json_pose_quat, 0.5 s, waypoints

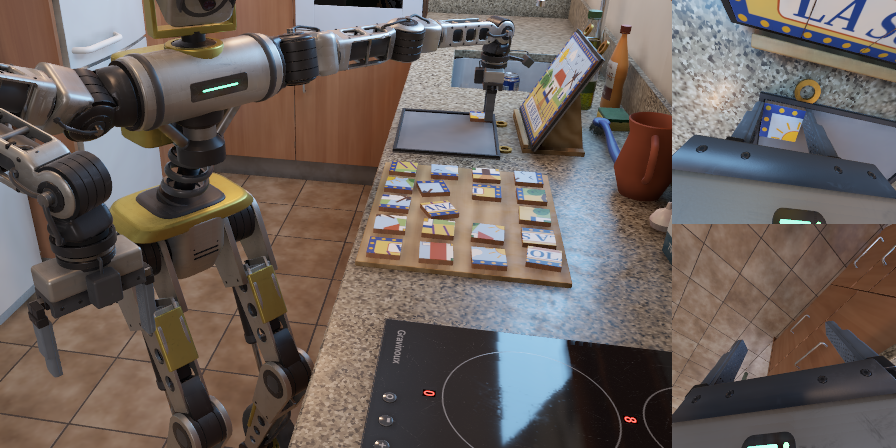R 410 -397 72, 0 0 -100, 0 100 0, 110. L 139 801 25, 0 0 -100, 60 -80 0, 55. Base. Camera 1072 -652 584, -63 62 -47, 69 72 1
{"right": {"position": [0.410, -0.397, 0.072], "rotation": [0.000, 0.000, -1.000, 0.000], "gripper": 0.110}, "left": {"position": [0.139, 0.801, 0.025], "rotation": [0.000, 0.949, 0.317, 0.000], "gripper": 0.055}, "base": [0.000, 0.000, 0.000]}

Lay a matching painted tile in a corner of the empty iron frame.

{"right": {"position": [0.410, -0.396, 0.072]}, "left": {"position": [0.139, 0.802, 0.025], "rotation": [0.000, 0.949, 0.316, -0.001], "gripper": 0.067}}
